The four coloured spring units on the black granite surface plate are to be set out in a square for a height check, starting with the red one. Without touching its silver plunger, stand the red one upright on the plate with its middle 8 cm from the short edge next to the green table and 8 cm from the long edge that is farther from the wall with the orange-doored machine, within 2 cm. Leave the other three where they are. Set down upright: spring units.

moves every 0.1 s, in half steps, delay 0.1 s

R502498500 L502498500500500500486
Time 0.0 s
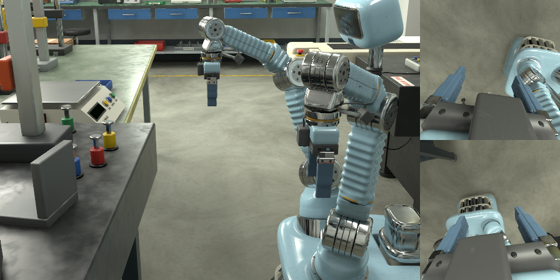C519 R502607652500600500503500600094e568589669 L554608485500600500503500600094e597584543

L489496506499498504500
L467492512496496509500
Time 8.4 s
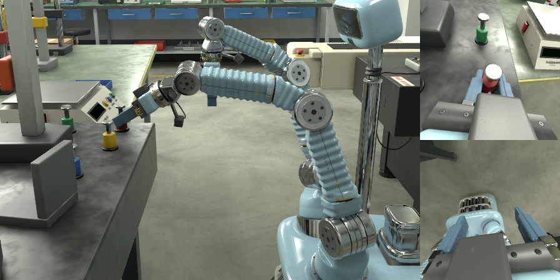C519 R502607652500600500503500600094e568589669 L438600576417553518520499598029e564588560

L502498498
hold
hold
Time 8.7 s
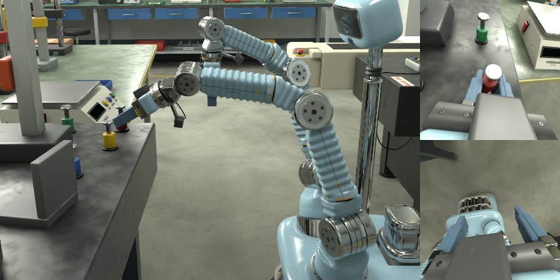C519 R502607652500600500503500600094e568589669 L437600576417553518520499598029e564588560

L502498498500500500533
hold
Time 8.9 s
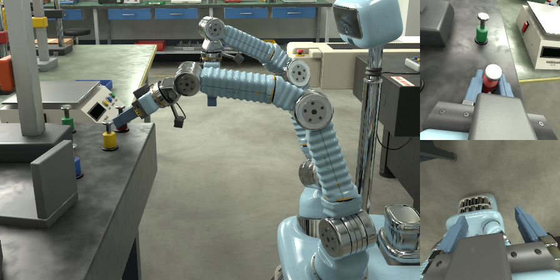C519 R502607652500600500503500600094e568589669 L437600576417553518520499598029e564588560

hold
hold
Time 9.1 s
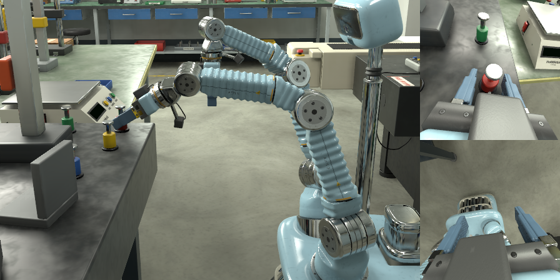C519 R502607652500600500503500600094e568589669 L438600576417553518520499598057e564588560

hold
hold
L511488498500500500532
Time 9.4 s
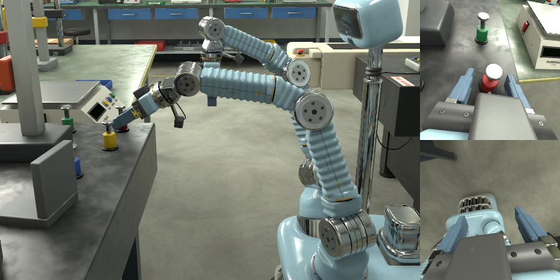C519 R502607652500600500503500600094e568589669 L438600576417553518520499598062e564588560

L526474495
L545452491
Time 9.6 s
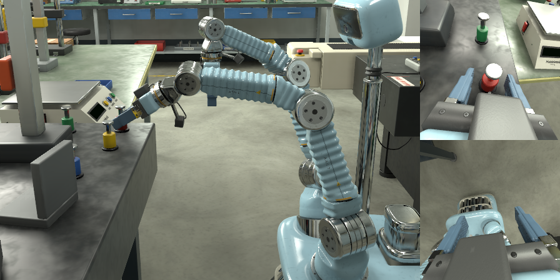C519 R501607652500600500503500600094e568589669 L439599576417553518520499598068e564588560

L562436486
L570428486
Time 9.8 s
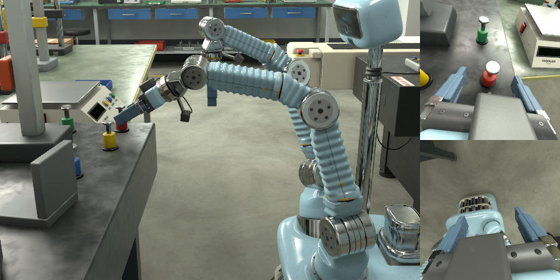C519 R502607652500600500503500600094e568589669 L443594575417553518520499598094e568587559

L572426486
L564432487
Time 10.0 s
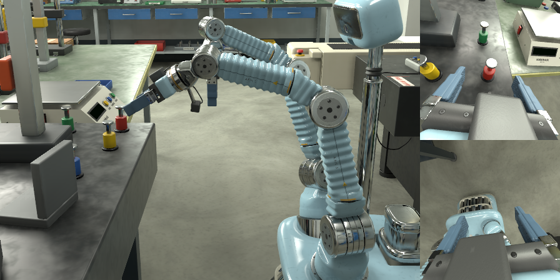C519 R502607652500600500503500600094e568589669 L451587574417552518520499598094e573586556

L555442489
L538460492
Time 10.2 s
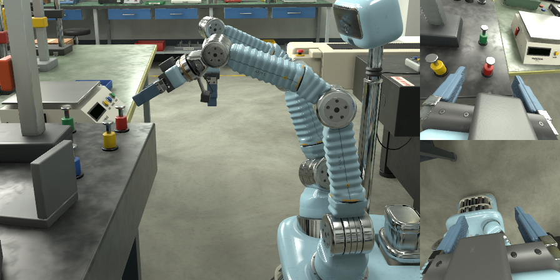C519 R502607652500600500503500600094e568589669 L457581572417553518520499598094e576585554

hold
hold
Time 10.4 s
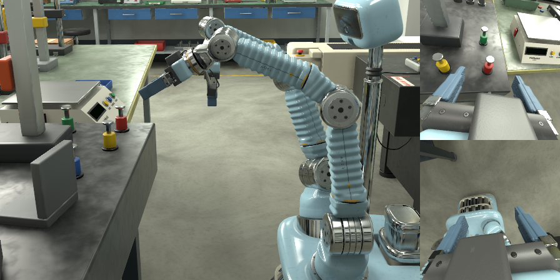C519 R502607652500600500503500600094e568589669 L460577572417553518520499598094e579584553

hold
hold
